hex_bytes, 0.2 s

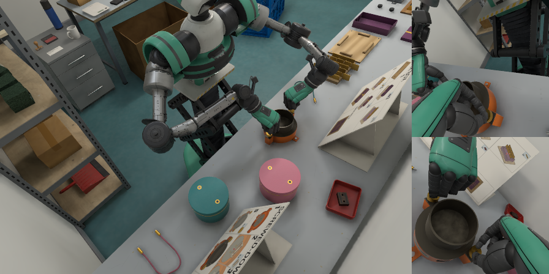R 140 851 695, 1 100 0, 92 -1 -40, 0, tips 15 36 124, 16 59 126, 6 44 74, -10 40 66, -21 39 59. L 248 853 807, 0 100 -2, 99 1 17, 0, tips 17 -42 122, 17 -53 123, 7 -44 64, -10 -41 57, -22 -41 51. Base. Camera 1778, -10 77 62, 99 13 0

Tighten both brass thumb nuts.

8088027987F38069DCFC08008008008008008008008008008008008008008008008047FC79B7FA8069D5FFF8008008008008008008008008007F47F17EE800800800800800800
